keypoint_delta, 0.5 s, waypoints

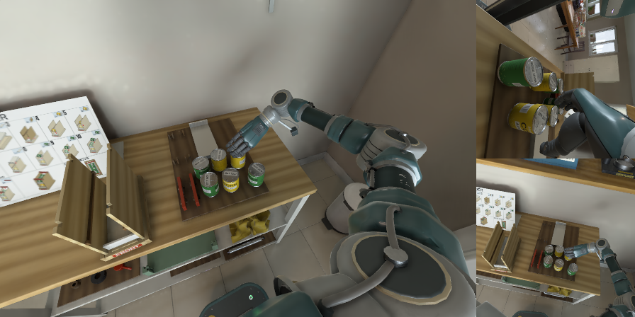R 5 508 480, -57 77 28, -44 0 -90, 80, tips 15 -1 124, 21 94 126, 4 94 125, -12 95 121, -28 96 107. Base. Head -25 50. Camera 1447, 0 77 64, 100 0 0

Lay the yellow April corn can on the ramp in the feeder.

R499510500501499505499500496t500500500i500500500r500501500l500500500 B500500500
